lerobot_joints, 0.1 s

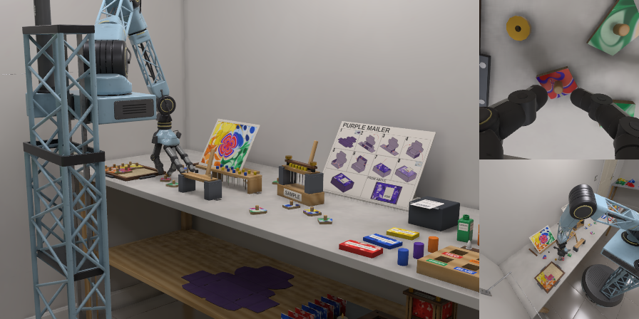R joints -57 57 -20 115 62 20 60, 487 359 49, -1 0 -100, 27 -96 0, 25, tips 0 -25 176, 30 124 157, 0 23 178, -30 124 157. Torso joints 680. Camera -823 -1824 583, 61 77 -19, 79 -62 0
{"j1.pos": -57.0, "j2.pos": 57.5, "j3.pos": -20.1, "j4.pos": 114.8, "j5.pos": 61.7, "j6.pos": 19.6, "j7.pos": 60.1, "grip.pos": 16, "thumb_x.pos": 0.0, "thumb_y.pos": -25.1, "thumb_z.pos": 176.1, "index_x.pos": 30.3, "index_y.pos": 124.4, "index_z.pos": 157.0, "middle_x.pos": 0.0, "middle_y.pos": 23.0, "middle_z.pos": 178.0, "ring_x.pos": -30.3, "ring_y.pos": 124.1, "ring_z.pos": 157.3, "t1.pos": 680.3}

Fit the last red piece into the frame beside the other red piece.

{"j1.pos": -56.0, "j2.pos": 58.6, "j3.pos": -18.8, "j4.pos": 114.1, "j5.pos": 62.5, "j6.pos": 18.4, "j7.pos": 59.2, "grip.pos": 10, "thumb_x.pos": 0.0, "thumb_y.pos": -19.2, "thumb_z.pos": 176.1, "index_x.pos": 30.3, "index_y.pos": 123.8, "index_z.pos": 157.6, "middle_x.pos": 0.0, "middle_y.pos": 18.2, "middle_z.pos": 177.9, "ring_x.pos": -30.3, "ring_y.pos": 123.6, "ring_z.pos": 157.8, "t1.pos": 680.3}
